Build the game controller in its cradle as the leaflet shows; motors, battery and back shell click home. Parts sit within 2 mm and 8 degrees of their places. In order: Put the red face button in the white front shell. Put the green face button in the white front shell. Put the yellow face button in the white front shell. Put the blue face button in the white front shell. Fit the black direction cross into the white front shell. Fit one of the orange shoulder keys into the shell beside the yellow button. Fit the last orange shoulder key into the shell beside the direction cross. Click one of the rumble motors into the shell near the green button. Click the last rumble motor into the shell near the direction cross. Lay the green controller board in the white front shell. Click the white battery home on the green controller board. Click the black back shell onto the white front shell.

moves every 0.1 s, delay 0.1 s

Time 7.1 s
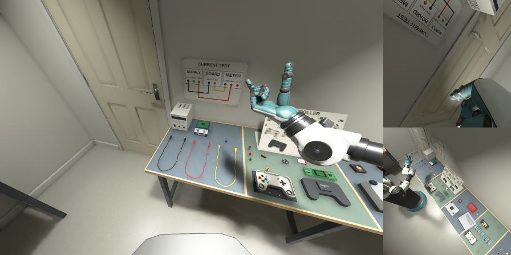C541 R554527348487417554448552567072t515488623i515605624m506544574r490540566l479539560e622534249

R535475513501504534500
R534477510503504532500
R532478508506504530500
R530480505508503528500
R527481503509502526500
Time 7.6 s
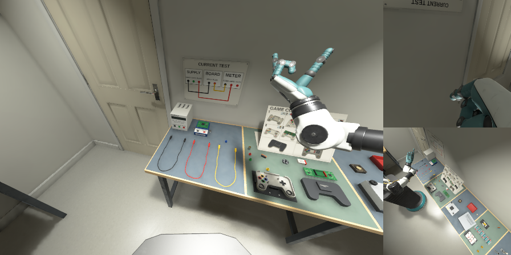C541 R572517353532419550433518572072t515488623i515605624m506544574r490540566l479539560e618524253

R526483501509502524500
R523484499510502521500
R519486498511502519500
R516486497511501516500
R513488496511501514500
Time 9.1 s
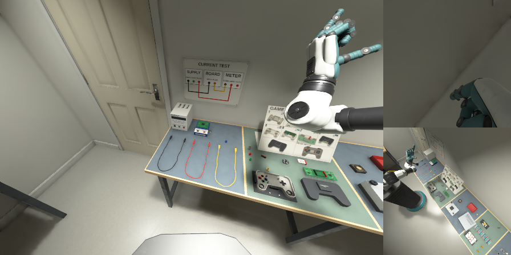C541 R594504348579442519445446564072t515488623i515606624m506544574r490540566l479539560e606507263

hold
hold
R497497498
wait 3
R498510501496501504500t500508502i500493502
R498522503492502508500t500512501i500489501
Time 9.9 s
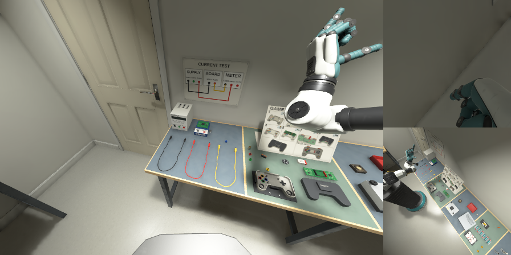C541 R594504348579442519445446565072t515488623i515605624m506544574r490540566l479539560e606507263

R497533505488502511500t500511501i500488501
R497537507486503512500t500511500i500488500
R497539507486503514500t500511500i500488500
R497538507487503515500t500512500i500488500
R497537506488504516500t500511500i500488500
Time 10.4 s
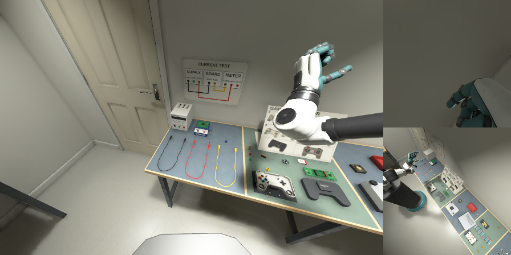C541 R594523352590465526459452578043t515507625i516585625m506544574r490540566l479539560e600504270

R497537507488504516500t500510500i500488500
R497536507489504517500t500510500i500488500
R498536507490504518500t500509500i500490500
R499536506491504518500t500509500i500495500
R500526504494503513500t500503499i500494499
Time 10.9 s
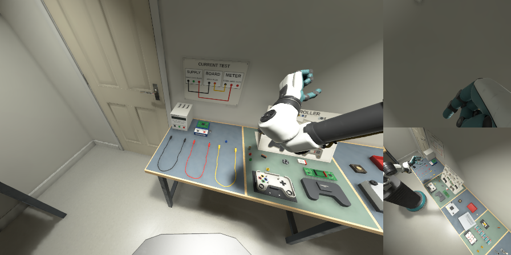C541 R594542355597494523476459588021t515521625i516569626m506544574r490540566l479539560e590498277

Rt502520494i503478493m500500498r500501498l500501498
Rt500505499i500495499m501500500r500501500l500500499
Rt501519494i502485494m500500498r500500498l500500498
R499498499t499493503i498512504m500500501r500500501l500500501
R498498499500500500500l500500501
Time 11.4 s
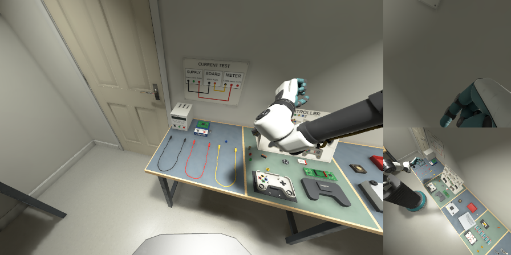C541 R595549356598506521483461591000t516539621i517552621m506544573r490540565l479539558e586497279

hold
R500498499500501501500
R503499498501501502500
R507499497502502504500
R511500495503502505500
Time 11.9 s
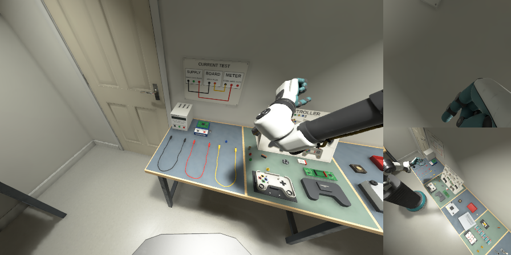C541 R595550356598507520484461591011t515528625i516565626m506544574r490540566l479539559e587497278

R515501495504503507500
R517502494504504509500
R519503493505504510500
R521505491505505511500
R524507490506505513500
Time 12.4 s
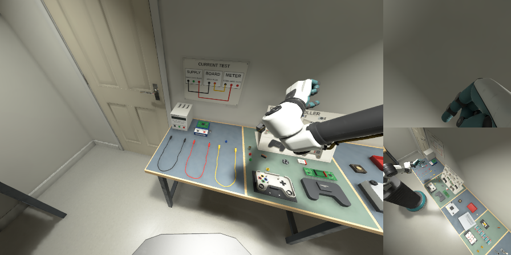C541 R605552353597521515497453588011t515528625i516565626m506544574r490540566l479539559e598503272

R525509490507506515500
R525512489508506515500
R526514488508507516500
R526517488508507517500
R525520488509507518500
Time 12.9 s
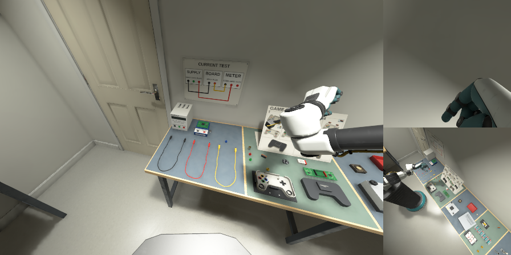C541 R618560348589545509520444581011t515528625i516565626m506544574r490540566l479539559e611515262

R523523488510507519500
R521526488510507520500
R518529488510508520500
R515531489510508520500
R512532490510507520500
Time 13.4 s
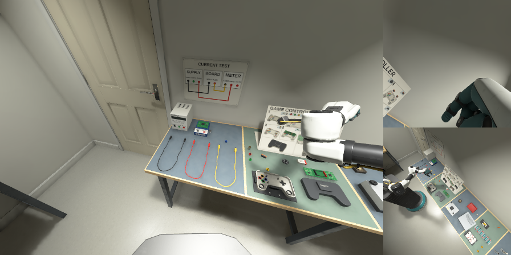C541 R628573343572569508546443568011t515528625i516565626m506544574r490540566l479539559e620532253

R509534491510507520500
R505535493510508520500
R501536495509508520500
R497535497509507520500
R494535498509506519500
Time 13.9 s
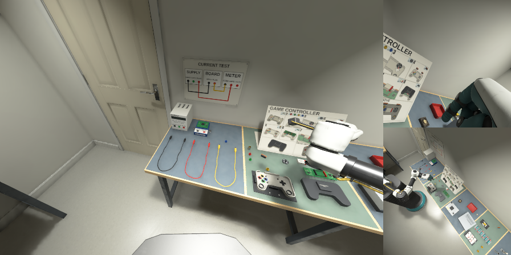C541 R631593339542590515575456550011t515528625i516565626m506544574r490540566l479539559e624560243

R492534499509506518500
R489533501508506518500e488550493
R487530502508506517500e487544495
R485528503507505516500e487539498
R484524504506505514500
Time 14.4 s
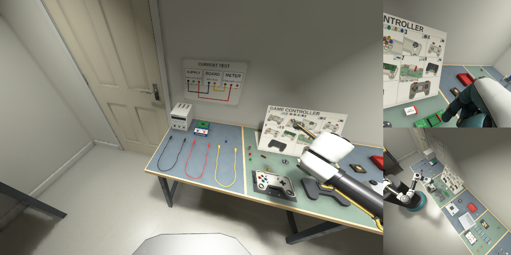C541 R626611339514596526590477536011t515528625i516565626m506544574r490540566l479539559e618585240

R484522505505504513500
R485518505505503512500
R486516504504503510500
R487513504503503508500
R488510504503502507500
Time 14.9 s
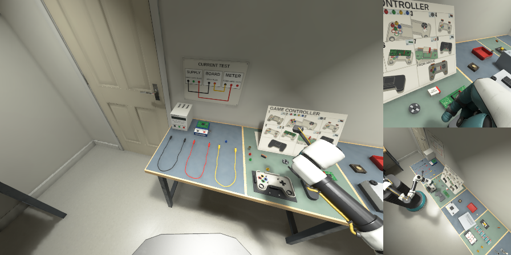C541 R618621341496594533596494528011t515528625i516565626m506544574r490540566l479539559e611599240

R491507503502501505500
R494504502501501504500
R496502501501501502500
hold
hold
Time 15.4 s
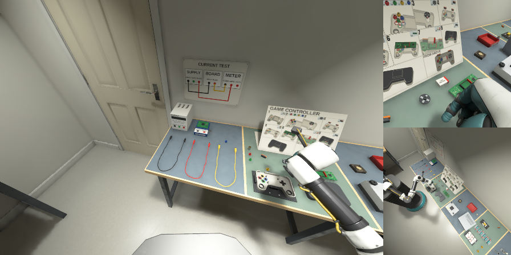C541 R615625342490593536596500526011t515528625i516565626m506544574r490540566l479539559e609601240

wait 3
R499498501
hold
hold
R499499501
hold
hold
R494506508
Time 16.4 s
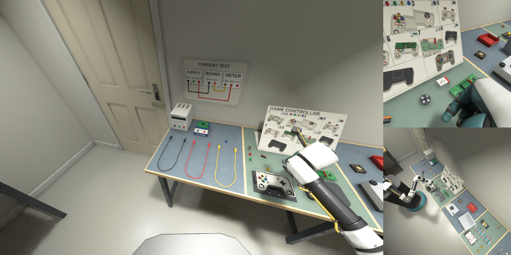C541 R615624342490593536596500526011t515528625i516565626m506544574r490540566l479539559e608602241

R488515516
R480526527501500500500
R477530532502500500500
R474535536
R475535536502500500500
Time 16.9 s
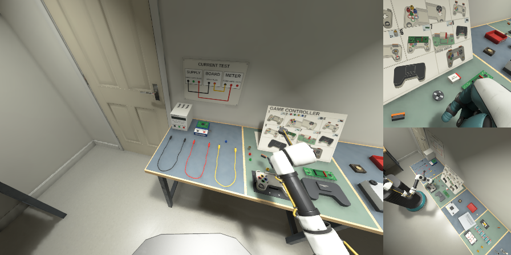C541 R608635353489592538596500526011t515528625i516565626m506544574r490540566l479539559e581623255

R474535536
R476533534502500500500
R479529530
R483524525502500500500
R486517519
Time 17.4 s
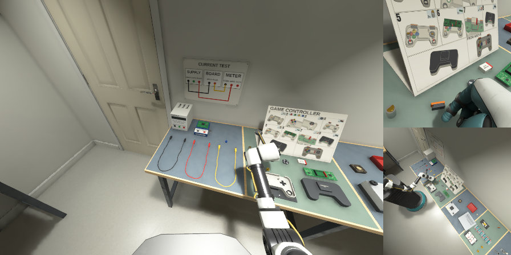C541 R597653371489591539596500527011t515528625i516565626m506544574r490540566l479539559e561627268

R490512513
R494506506
hold
hold
hold
